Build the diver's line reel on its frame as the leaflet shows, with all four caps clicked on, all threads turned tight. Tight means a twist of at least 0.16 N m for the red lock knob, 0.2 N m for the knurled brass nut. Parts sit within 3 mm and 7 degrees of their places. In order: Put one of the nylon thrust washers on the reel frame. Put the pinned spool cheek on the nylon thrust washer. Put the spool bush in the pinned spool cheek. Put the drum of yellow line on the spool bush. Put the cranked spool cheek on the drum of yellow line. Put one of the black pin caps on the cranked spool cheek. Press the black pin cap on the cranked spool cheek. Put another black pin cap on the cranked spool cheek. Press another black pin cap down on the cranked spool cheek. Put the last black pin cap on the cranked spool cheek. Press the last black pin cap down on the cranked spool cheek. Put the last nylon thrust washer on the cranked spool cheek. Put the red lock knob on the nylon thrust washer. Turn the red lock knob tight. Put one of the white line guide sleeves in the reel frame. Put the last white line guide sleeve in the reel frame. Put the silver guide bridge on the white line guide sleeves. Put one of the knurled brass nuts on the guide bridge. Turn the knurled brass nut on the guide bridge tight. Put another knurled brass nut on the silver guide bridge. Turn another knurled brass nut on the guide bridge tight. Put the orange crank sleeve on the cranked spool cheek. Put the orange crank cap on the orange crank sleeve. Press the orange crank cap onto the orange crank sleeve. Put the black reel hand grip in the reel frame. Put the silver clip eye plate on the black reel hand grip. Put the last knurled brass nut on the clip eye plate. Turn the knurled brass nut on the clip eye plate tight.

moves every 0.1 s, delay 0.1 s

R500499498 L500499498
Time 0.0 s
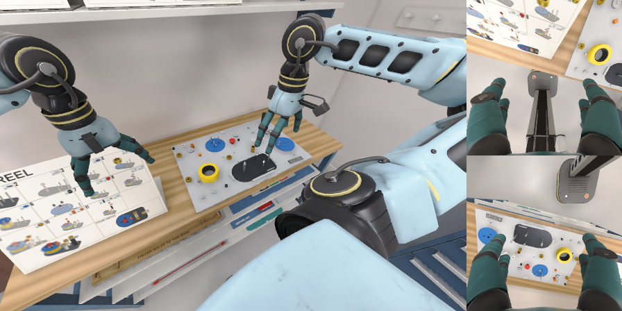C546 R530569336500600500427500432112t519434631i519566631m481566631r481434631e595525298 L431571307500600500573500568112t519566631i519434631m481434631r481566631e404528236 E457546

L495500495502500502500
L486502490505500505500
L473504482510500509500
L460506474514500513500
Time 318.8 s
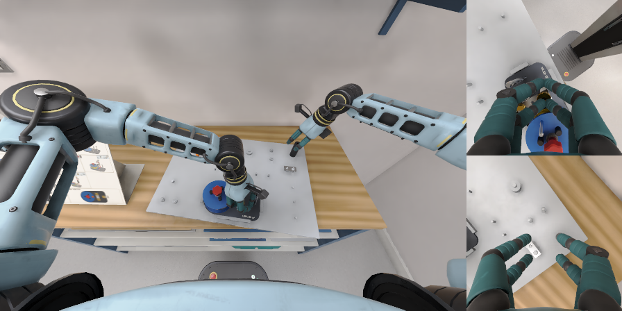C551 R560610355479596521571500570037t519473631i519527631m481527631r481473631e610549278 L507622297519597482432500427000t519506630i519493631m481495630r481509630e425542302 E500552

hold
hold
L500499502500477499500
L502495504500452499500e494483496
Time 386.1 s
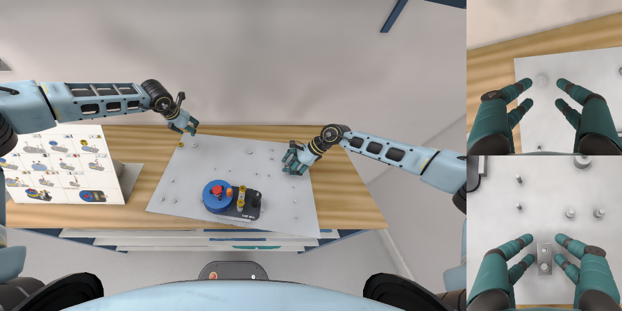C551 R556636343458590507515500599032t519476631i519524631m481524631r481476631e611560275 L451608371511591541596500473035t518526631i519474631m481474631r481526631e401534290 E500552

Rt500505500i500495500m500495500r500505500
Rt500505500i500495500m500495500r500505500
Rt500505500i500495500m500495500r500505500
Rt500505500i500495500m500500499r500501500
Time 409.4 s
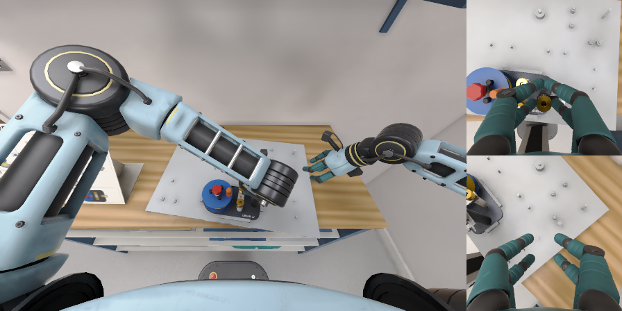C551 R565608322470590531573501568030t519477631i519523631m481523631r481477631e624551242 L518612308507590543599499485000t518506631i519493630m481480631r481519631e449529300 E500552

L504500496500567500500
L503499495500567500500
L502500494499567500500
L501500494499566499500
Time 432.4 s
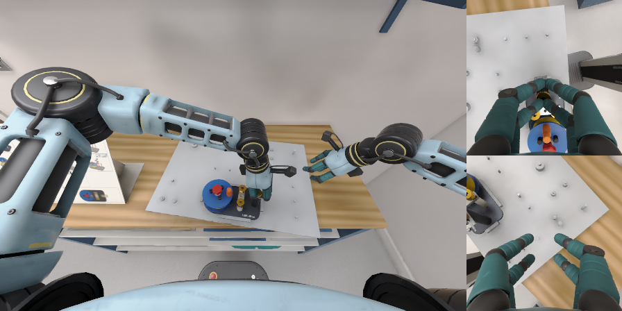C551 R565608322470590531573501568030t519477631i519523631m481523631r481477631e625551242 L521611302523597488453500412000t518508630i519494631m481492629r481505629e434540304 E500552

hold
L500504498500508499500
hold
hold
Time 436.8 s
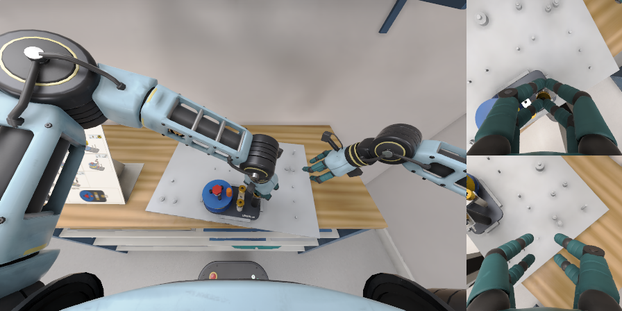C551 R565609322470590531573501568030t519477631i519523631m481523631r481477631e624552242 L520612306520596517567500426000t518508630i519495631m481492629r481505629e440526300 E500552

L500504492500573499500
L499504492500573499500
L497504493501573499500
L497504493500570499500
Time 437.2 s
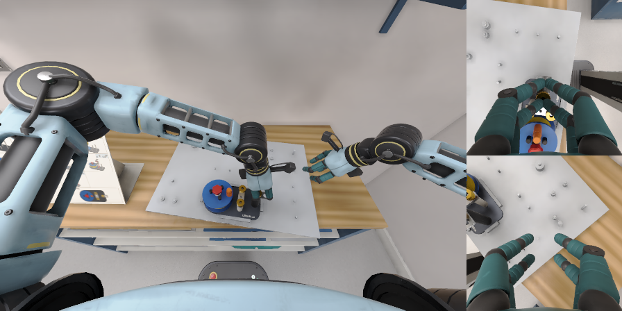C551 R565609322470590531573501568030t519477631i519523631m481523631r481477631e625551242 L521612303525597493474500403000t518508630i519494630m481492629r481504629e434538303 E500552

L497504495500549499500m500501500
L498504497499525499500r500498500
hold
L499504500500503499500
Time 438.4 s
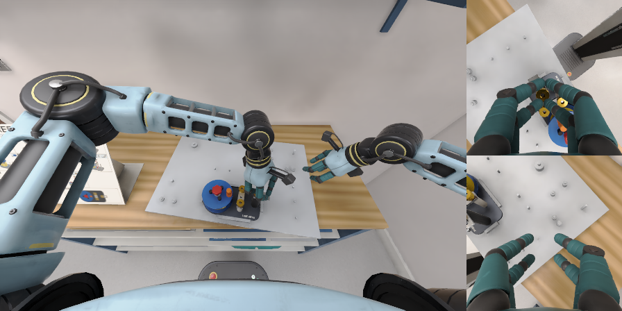C551 R565608321470590531573501568030t519477631i519523631m481523631r481477631e624551241 L519608301518597486440500420002t518511630i519492630m481489630r481509630e435537302 E500552

L491499499505454513500
L492500499503453514500
L493502499501453514500m500499500r500501500e525485494
L494504499499454514500e527491495
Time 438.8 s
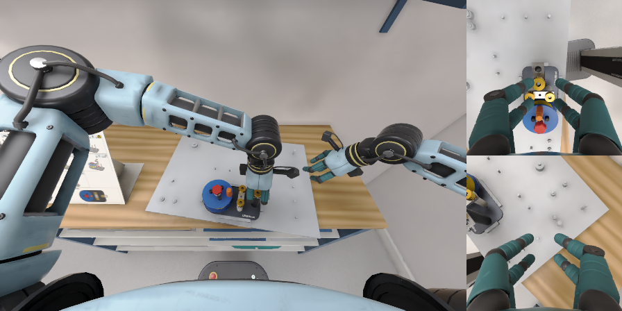C551 R565608322470590531573501568030t519477631i519523631m481523631r481477631e624551242 L516608301506600499490499400031t518524631i519477631m481476631r481524631e440529301 E500552

L496508499497458513500t500499500e525498497
L497513499496465511500m500501500r500499500e522505499
L498517500497476507500
L498518500499487504500
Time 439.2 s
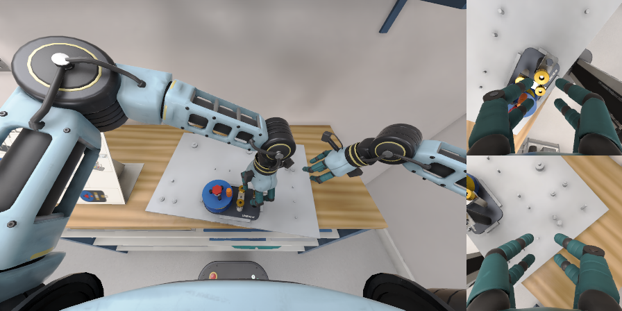C551 R565609322470590531573501568030t519477631i519523631m481523631r481477631e624551242 L514611301491599495542499409031t518524631i519476631m481475631r481524631e448527299 E500552

L499512499500495501500
hold
hold
hold
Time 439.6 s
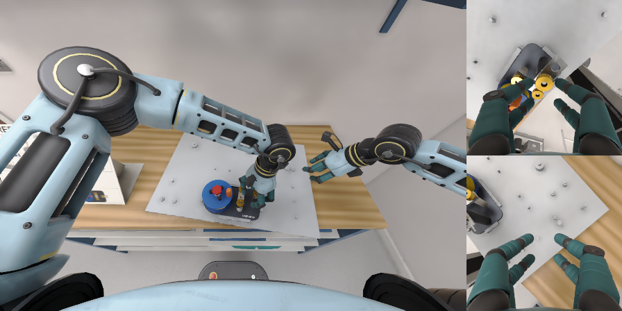C551 R565609322470590531573501568030t519477631i519523631m481523631r481477631e624551241 L514615301488599492552500415031t518523631i519476631m481476631r481524631e451530299 E500552

L499500499
hold
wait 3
L499500500
L499500500500499501500
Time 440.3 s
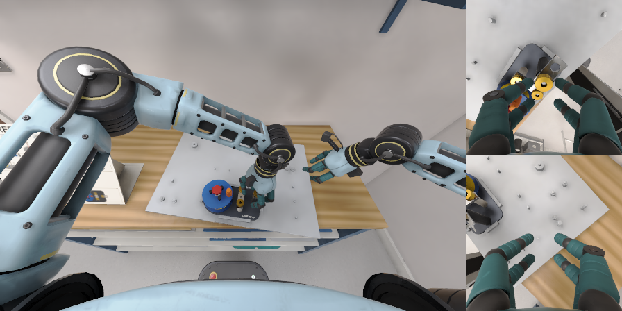C551 R565609322470590531573501568030t519477631i519523631m481523631r481477631e624551242 L514616301488599492552500415031t518523631i519476631m481476631r481524631e451530300 E500552

hold
hold
hold
Lt500495500i500506500m500505500r500494500
L499499499
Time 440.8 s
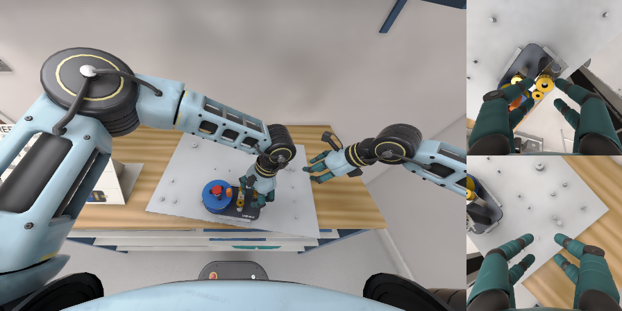C551 R565609322470590531573501568030t519477631i519523631m481523631r481477631e624551242 L514616302487599492553500415031t518523631i519476631m481476631r481524631e451530300 E500552

Lt500494500i500506500m500505500r500494500
Lt500499500i500506500m500505500r500494500
Li500501500m500505500r500494500
Lm500505500r500494500
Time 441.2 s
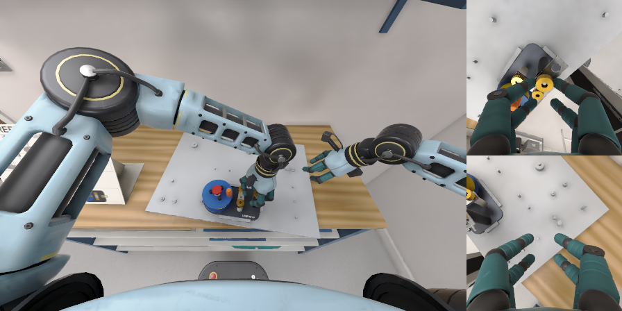C551 R565609322470590531573501568030t519477631i519523631m481523631r481477631e624551242 L514616302487599492553500415022t518520632i519481632m481482631r481517631e451530300 E500552

Lm500505500r500494500
Lm500505500r500494500
Li500501499m500505500r500494500
Lm500505500r500494500
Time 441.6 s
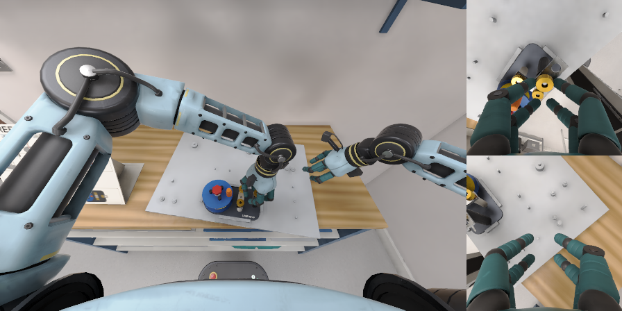C551 R565609322470590531573501568030t519477631i519523631m481523631r481477631e624551242 L514616302487599492553500415023t518520632i519481632m481487631r481510631e451530300 E500552

Lm500505500
Lm500505500
Lt500493498i500509497m500508496r500491496
Lt500480491i500528487m500525484r500474483
Lt500470484i500541473m500537469r500461467
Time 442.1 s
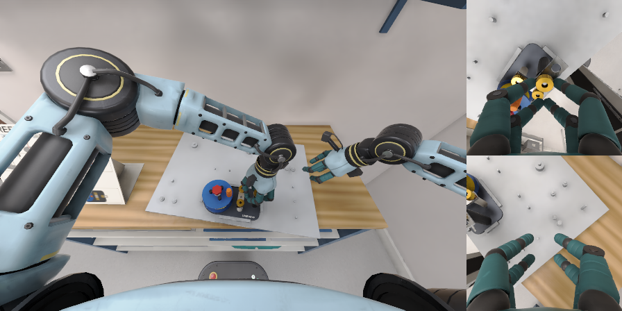C551 R565609322470590531573501568030t519477631i519523631m481523631r481477631e624551242 L514616302487599492553500415021t518519631i519482631m481493631r481505631e451530300 E500552

Lt500468482i500544468m500540465r500459462
hold
Lt500470483
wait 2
L498499500500509499500
L498499501500517499500
L498499502500522500500
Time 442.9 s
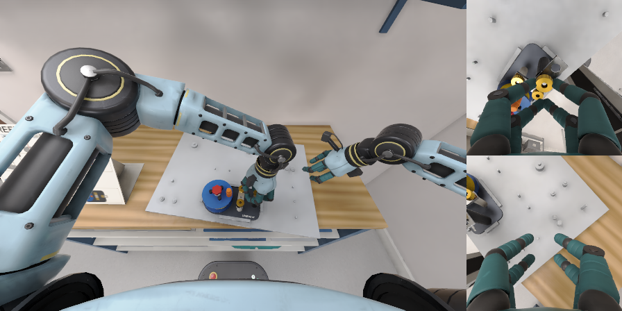C551 R565609322470590531573501568030t519477631i519523631m481523631r481477631e624551242 L514616302487599493548500412018t518517630i519483631m481495630r481504631e451530300 E500552

L498499502500522500500
L498499501500516500500
hold
hold
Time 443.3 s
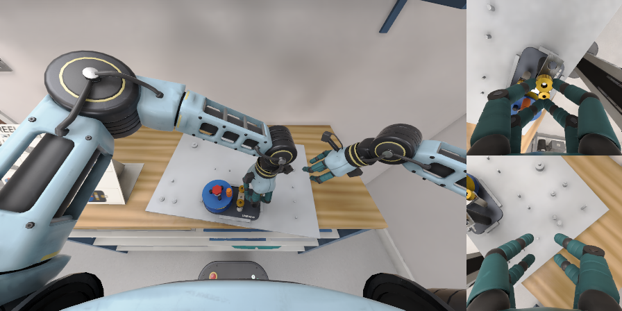C551 R565609322470590531573501568030t519477631i519523631m481523631r481477631e624551242 L513616303485599496527500404018t519517630i519483631m481495630r481504631e451531300 E500552

hold
L499499500500507500500
L499499501500514500500
L499499502500520500500
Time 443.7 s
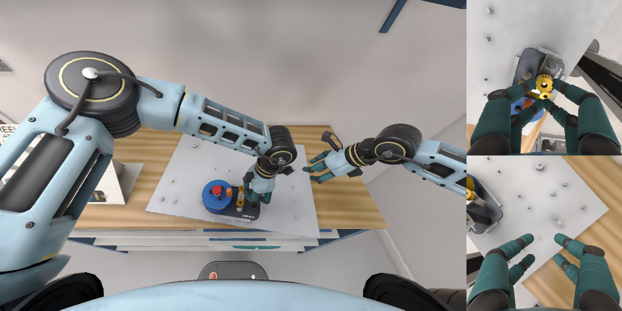C551 R565609322470590531573501568030t519477631i519523631m481523631r481477631e624551242 L513616303485599497521500402018t519517630i519483631m481495630r481504631e451531300 E500552

L499499502500520499500
L499499501500514499500
hold
L499499500500502500500
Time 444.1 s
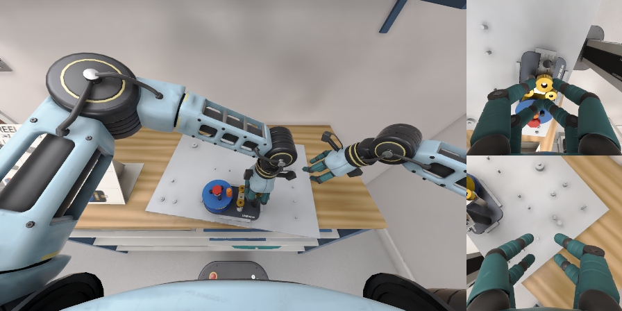C551 R565609322470590531573501568030t519477631i519523631m481523631r481477631e624551242 L513616304485599500500500400018t519517630i519483631m481495630r481504631e451531300 E500552

L499499500500501500500
hold
hold
L499499500500506500500
L499499501500511500500
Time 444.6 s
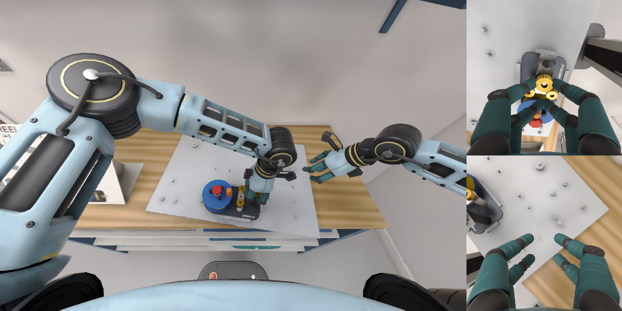C551 R565609322470590531573501568030t519477631i519523631m481523631r481477631e624551242 L513616304485599500499500400018t519517630i519483631m481495630r481504631e451531300 E500552

L499499501500515500500
L499499501500515500500
L499499501500511500500
hold
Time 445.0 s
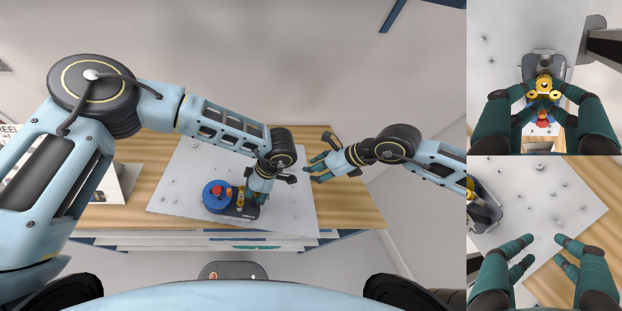C551 R565609322470590531573501568030t519477631i519523631m481523631r481477631e624551242 L513616305485599502484500401018t519517630i519483631m481495630r481504631e451532300 E500552

Li500544467
L499499499
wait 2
L499499500500508499500
L500499501500514499500
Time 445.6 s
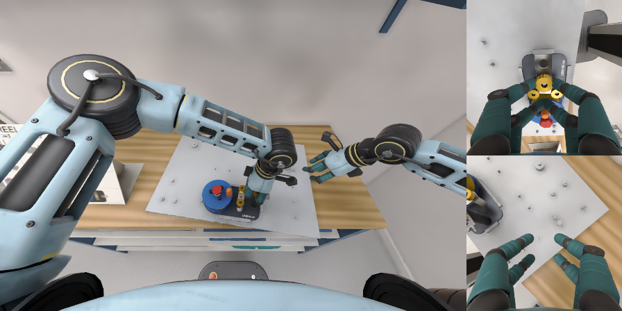C551 R565609322470590531573501568030t519477631i519523631m481523631r481477631e624551242 L513616305485599503480500402018t519517630i519483631m481495630r481504631e451532300 E500552

L500499501500513500500
L499499500500507500500
hold
hold
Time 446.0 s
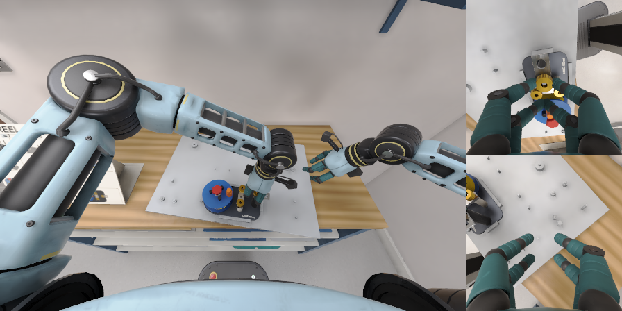C551 R565609322470590531573501568030t519477631i519523631m481523631r481477631e624551242 L514616305486599505467500406018t519517630i519483631m481495630r481504631e451532300 E500552

hold
L499499500500504500500
L500499500500507500500
L500499500500507500500
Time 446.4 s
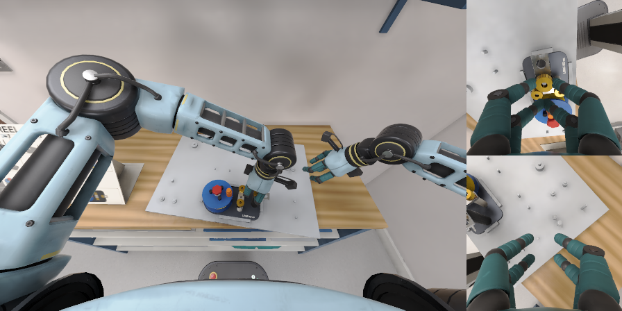C551 R565609322470590531573501568030t519477631i519523631m481523631r481477631e624551242 L513616305486599505465500406018t519517630i519483631m481495630r481504631e450532300 E500552

hold
hold
hold
L499499500500505500500
L500499500500508500500
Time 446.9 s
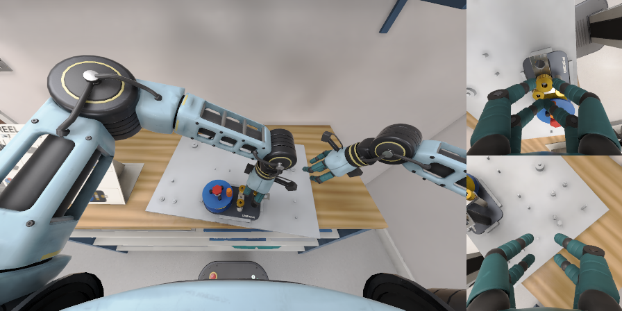C551 R565609322470590531573501568030t519477631i519523631m481523631r481477631e624551242 L514616306486599506461500408018t519517630i519483631m481495630r481504631e450532301 E500552

hold
hold
Lt499471484i501544466
hold
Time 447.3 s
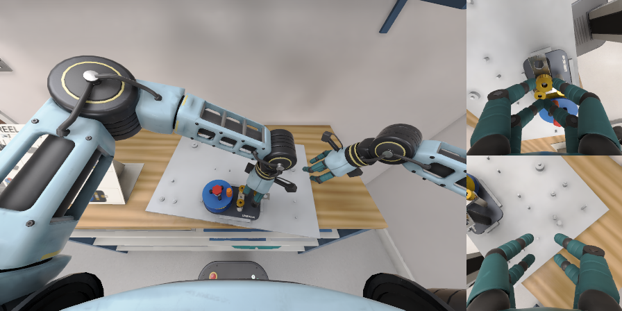C551 R565609322470590531573501568030t519477631i519523631m481523631r481477631e624551242 L514616306486599507455500411018t519517630i519483631m481495630r481504631e450532301 E500552

hold
L499499500500505500500
L500499500500508500500i501544467
Li501544466e500498499
L499499500500504499500i501544466
Li501544466
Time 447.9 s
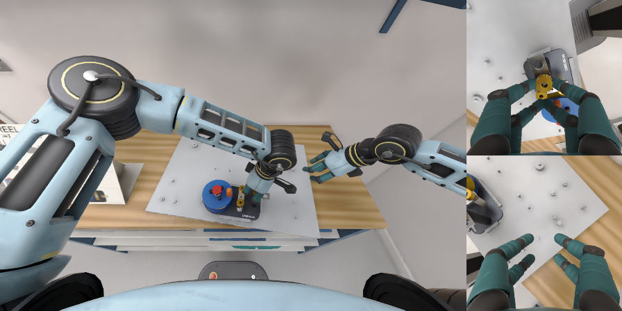C551 R565609322470590531573501568030t519477631i519523631m481523631r481477631e624551242 L514616306487599508450500413018t519517630i519483631m481495630r481504631e450532301 E500552

Li501544466
Li502544466
Li502544466
Li502544466
Li502544466
Lt499477489i502536477m500532476r500467474
Lt500492497i501514495m500512494r500487493
Lt500501500i500499500m500499500r500501500
Lt500503500i500497500m500497500r500503500
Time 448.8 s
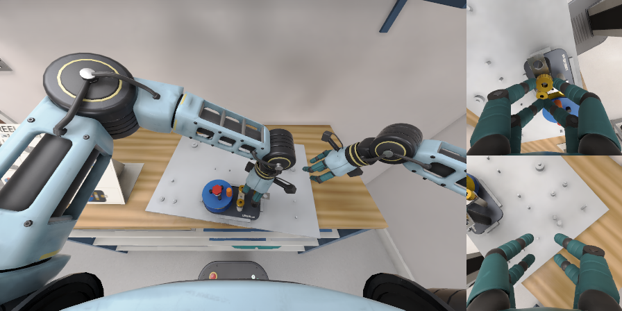C551 R565608322470590531573501568030t519477631i519523631m481523631r481477631e624551242 L514616306488599508449500414019t520518630i519482631m481494630r481504631e450531300 E500552

Lt500504500i500495500m500495500r500505500
Lt499508500i500491500m500486500r500517500
Lt499508500i500494500m500486500
Lt499503501i500499500m500489501
